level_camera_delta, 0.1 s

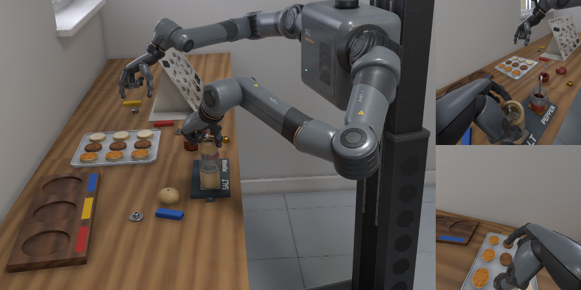R -290 567 1707, -2 91 -42, -98 5 17, 45, tips 17 5 124, 27 88 125, 6 44 75, -13 40 66. L -66 612 1398, 21 91 36, 92 -5 -40, 32, tips 17 -12 124, 26 -76 125, 6 -45 63, -14 -43 56. Base. Camera 1610, -2 41 91, 100 6 0

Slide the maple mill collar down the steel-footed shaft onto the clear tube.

R500500500500500500500t500500500i500500500m500500499r500500499 L500504500500500500485t502486499i499513497m500500501r500500500 B500500500
